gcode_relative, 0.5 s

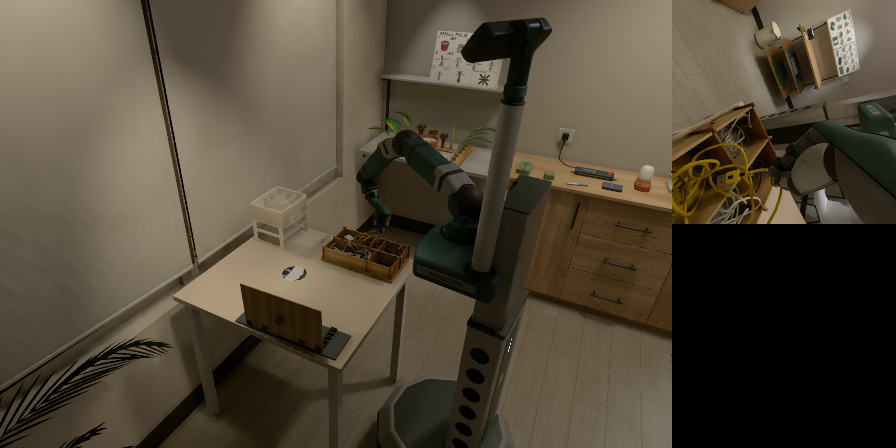R 476 -201 155, -2 46 -89, -100 -8 -2, 0, tips 14 41 124, 24 46 124, 5 50 126. Base. Camera -329 1239 1151, 50 -70 -51, -82 -58 0

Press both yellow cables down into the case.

G4 P0
